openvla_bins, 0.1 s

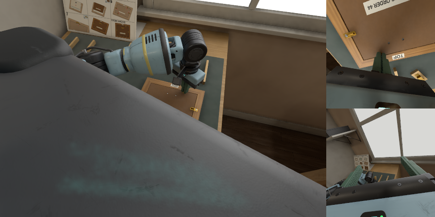R 325 -150 134, -21 -78 59, 98 -14 17, 110. L 89 -78 643, 0 51 86, -69 -62 37, 2. Base. Head 32 59. Camera 556, 0 -51 -86

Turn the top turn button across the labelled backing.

128 128 128 128 128 128 255 129 129 128 128 113 102 0 128 128 128 128 128
